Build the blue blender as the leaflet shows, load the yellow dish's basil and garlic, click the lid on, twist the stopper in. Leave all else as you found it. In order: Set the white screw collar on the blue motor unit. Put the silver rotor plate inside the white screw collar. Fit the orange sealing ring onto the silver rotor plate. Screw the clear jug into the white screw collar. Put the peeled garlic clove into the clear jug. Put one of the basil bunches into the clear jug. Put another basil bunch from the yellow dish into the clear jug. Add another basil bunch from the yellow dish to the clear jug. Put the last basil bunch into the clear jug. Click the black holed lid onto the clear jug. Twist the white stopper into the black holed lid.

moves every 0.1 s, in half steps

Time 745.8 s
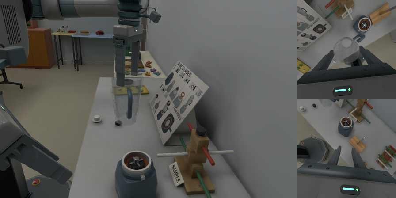C525 R462574319534587537574500432044e365501255 L486557403499600501472501404106e480498487

L546496339497470497500
L546498342497470497500
L544504355497472497500
L538510374498474496500
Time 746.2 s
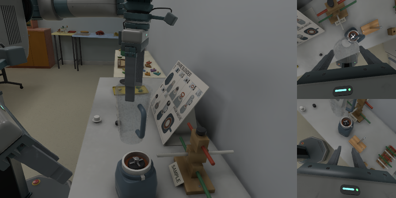C525 R462574319534587537574500432044e365501255 L493557377499600501488500401106e479497460

L527524413
L516534451
L508534481498496499500
L505526497
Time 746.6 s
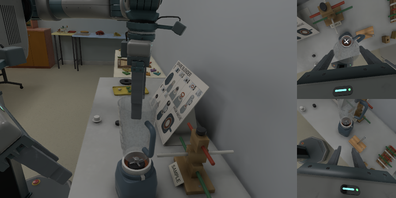C525 R462574319534587537574500432044e365501255 L497562365500600500496500400106e476500448

L502516504
L499508504
hold
hold
